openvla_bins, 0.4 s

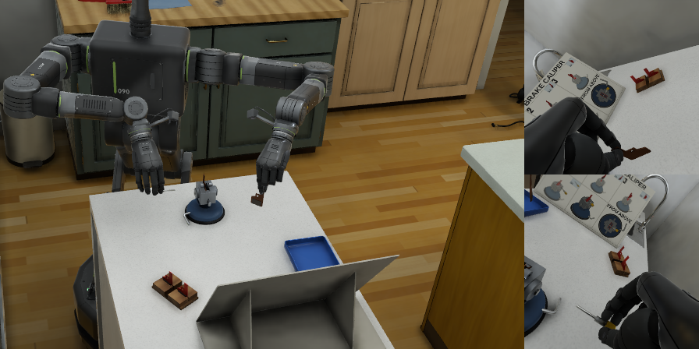R -290 38 2056, 7 89 46, 33 41 -85, 7, tips 15 35 125, 21 56 125, 4 57 125, -12 51 122, -28 53 110. L 2 38 1980, -13 92 38, 35 -32 88, 0, tips 15 -39 124, 17 -51 125, 6 -45 64, -10 -42 57, -22 -41 52. Base. Camera 1339, 8 -81 -57

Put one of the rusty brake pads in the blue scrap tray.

128 128 128 128 128 128 0 128 128 128 128 128 128 128 128 128 128 128 128 128 128 128 186 168 112 107 56 82 0 128 128 128 128 128 128 128 128 128 128 128 128 128 128 128 128 128 128
